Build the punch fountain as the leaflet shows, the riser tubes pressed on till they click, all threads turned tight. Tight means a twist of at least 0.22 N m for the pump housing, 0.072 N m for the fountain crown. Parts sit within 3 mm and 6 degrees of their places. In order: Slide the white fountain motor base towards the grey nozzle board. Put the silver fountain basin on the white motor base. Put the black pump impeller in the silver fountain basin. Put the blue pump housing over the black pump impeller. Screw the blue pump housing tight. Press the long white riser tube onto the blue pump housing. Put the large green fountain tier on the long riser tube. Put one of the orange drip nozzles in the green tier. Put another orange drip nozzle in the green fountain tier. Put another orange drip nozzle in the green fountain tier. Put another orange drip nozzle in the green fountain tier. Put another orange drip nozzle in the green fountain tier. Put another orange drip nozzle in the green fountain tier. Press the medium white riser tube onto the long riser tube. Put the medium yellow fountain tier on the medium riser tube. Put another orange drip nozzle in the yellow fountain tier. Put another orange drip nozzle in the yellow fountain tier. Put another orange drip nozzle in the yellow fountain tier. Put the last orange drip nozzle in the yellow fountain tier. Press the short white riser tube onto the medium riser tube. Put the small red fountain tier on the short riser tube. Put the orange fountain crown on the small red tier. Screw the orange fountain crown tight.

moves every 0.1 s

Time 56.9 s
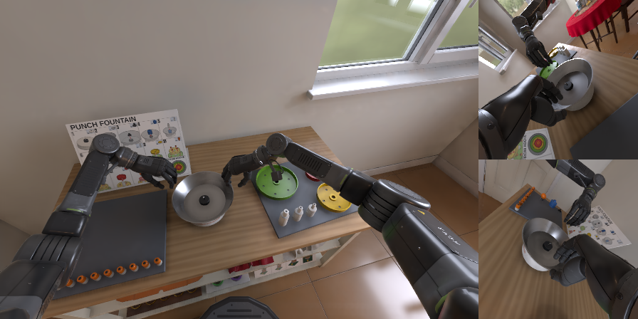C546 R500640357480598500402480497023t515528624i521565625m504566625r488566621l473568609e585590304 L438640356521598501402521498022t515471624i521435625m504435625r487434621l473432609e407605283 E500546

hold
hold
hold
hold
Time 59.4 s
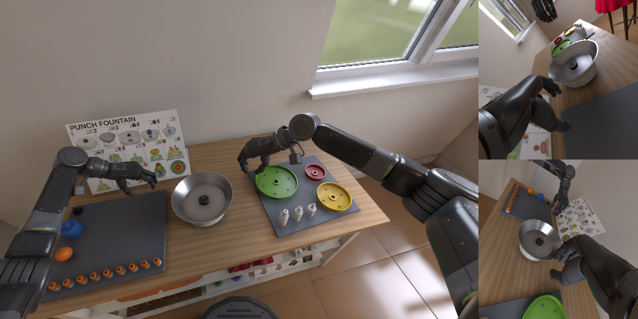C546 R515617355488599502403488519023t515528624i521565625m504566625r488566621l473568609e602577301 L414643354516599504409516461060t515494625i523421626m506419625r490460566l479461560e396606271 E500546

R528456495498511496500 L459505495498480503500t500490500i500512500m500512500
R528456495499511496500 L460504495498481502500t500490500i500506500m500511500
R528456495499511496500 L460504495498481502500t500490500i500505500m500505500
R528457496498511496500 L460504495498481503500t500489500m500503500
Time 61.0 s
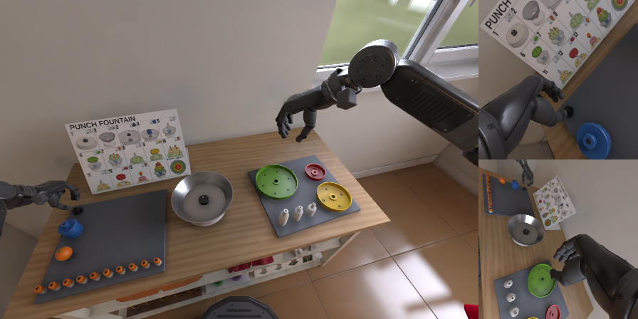C546 R538580352500600500413500550023t515528624i521565625m504566625r488566621l473568609e617555294 L346656347501600500495500400024t515473625i524434625m506433626r490460566l478461559e386600260 E500546

L491508499499495501500
L497503499
hold
hold
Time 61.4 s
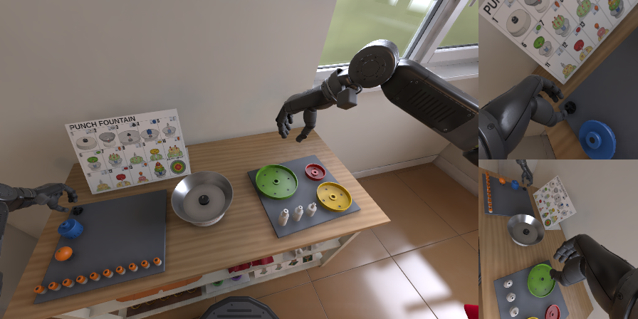C546 R538580352500600500413500550023t515528624i521565625m504566625r488566621l473568609e617555294 L343659347500600499499499400024t515473625i524434625m506433626r490460566l478461559e386599262 E500546

L501509499501500500500
L501518499
L501519499
L501512500t500496500i500502500m500503500
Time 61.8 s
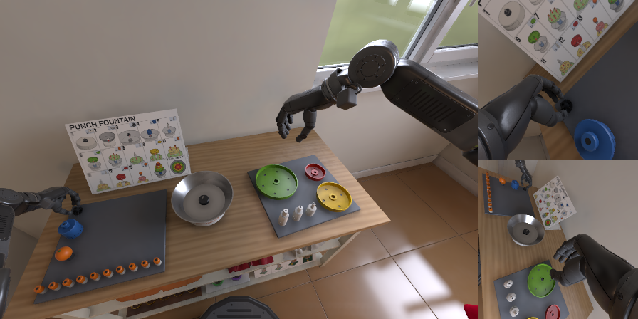C546 R538580352500600500413500550023t515528624i521565625m504566625r488566621l473568609e617555294 L343665347500600500499500400024t515473625i524434625m506433626r490460566l478461559e388600264 E500546

L501506500t500494500i500505500m500506500
hold
Lt500495500i500505500m500506500
Lt500495500i500505500m500506500
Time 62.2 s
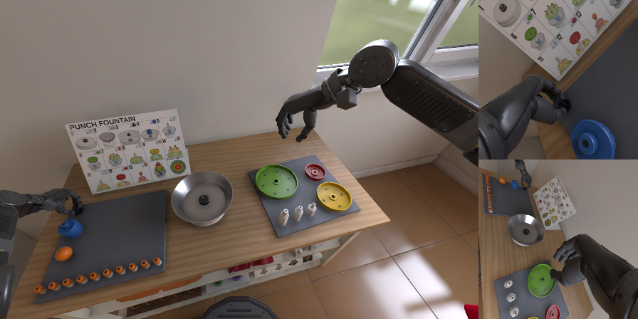C546 R538580352500600500413500550023t515528624i521565625m504566625r488566621l473568609e617555294 L343667347500600500499500400013t515467625i524439625m506440626r490460566l478461559e388600265 E500546

L501499499t500495500i500505500m500506500
Lt500499500i500501500m500506500
Lt500496498i499502499m500502498
Lt501490496i499504498m500503497r500500498l501500498
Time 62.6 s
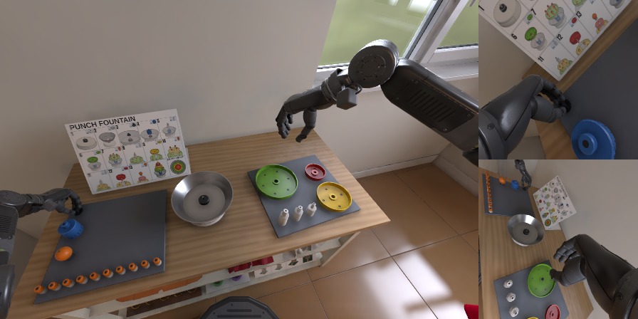C546 R538580352500600500413500550023t515528624i521565625m504566625r488566621l473568609e617555294 L343667347500600500499500400008t515466625i524441626m506444626r490460566l478461559e388600266 E500546

Lt501488496i499505498m500503497r500500497
Lm500504498l501499497
Lr500500497
Lt500491497r500500497l501500498
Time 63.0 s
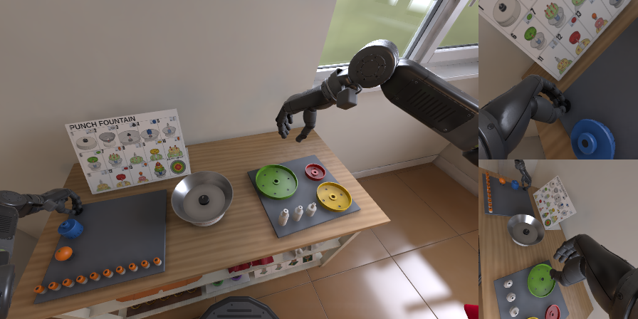C546 R538580352500600500413500550023t515528624i521565625m504566625r488566621l473568609e617555294 L343667347500600500499500400006t516464624i524441625m506444625r490460562l479460556e388600266 E500546

Lr500500497l500500498
L501496499
L502488499r500500497l500500498
L506480500
